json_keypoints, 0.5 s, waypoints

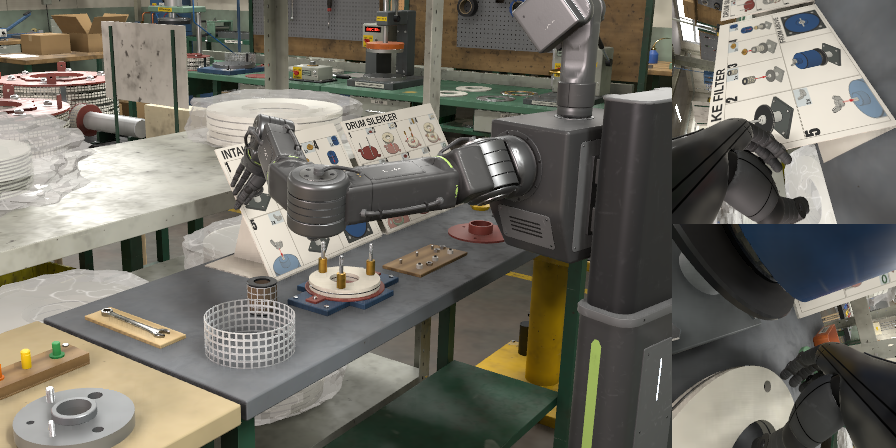R 600 -591 15, 19 -36 -91, 88 48 0, 62, tips 13 2 105, 18 77 105, 3 77 105, -11 77 102, -23 78 91. L 533 397 182, 41 38 -83, -67 74 0, 36, tips 13 -15 104, 18 -64 106, 3 -64 105, -10 -64 102, -23 -66 92. Base. Camera -868 1276 614, 75 -60 -28, -62 -78 1
{"right": {"points": [577.0, -548.3, 125.1, 564.1, -611.2, 15.6, 636.3, -571.5, 15.3], "thumb": [12.6, 1.8, 104.6], "index": [17.7, 76.6, 105.2], "middle": [3.0, 76.9, 105.2], "ring": [-10.6, 77.1, 102.4], "little": [-23.2, 77.9, 90.7]}, "left": {"points": [484.0, 351.4, 281.5, 514.6, 417.3, 181.9, 552.2, 375.8, 181.8], "thumb": [12.9, -15.2, 104.1], "index": [17.5, -63.7, 105.5], "middle": [3.0, -63.9, 105.2], "ring": [-10.2, -64.0, 101.8], "little": [-23.0, -65.5, 91.7]}, "base": [0.0, 0.0, 0.000]}

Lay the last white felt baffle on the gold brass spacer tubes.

{"right": {"points": [577.3, -548.1, 125.1, 570.9, -607.4, 15.6, 630.1, -574.9, 15.4], "thumb": [12.7, 8.9, 104.6], "index": [17.6, 67.6, 105.2], "middle": [3.1, 68.4, 105.2], "ring": [-10.6, 69.4, 102.4], "little": [-23.0, 68.9, 91.7]}, "left": {"points": [484.1, 351.6, 281.5, 514.6, 417.3, 181.8, 552.2, 375.9, 181.7], "index": [17.5, -63.0, 105.7], "ring": [-10.3, -63.9, 101.8], "little": [-23.0, -65.4, 91.7]}, "base": [0.2, 0.1, 0.000]}
